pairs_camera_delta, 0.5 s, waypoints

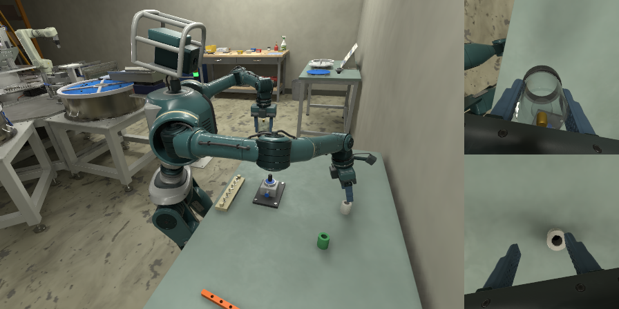R 415 135 883, 31 84 44, -14 50 -86, 64. L 148 -115 1148, 5 87 49, 96 9 -26, 54. Base. Camera 645, -5 -87 -49

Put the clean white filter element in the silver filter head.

R: position x=+3 y=+50 z=+7 rotation rx=-0.5 ry=-0.1 rz=+0.2 grip=-12 | L: position x=+0 y=+0 z=+0 grip=-10
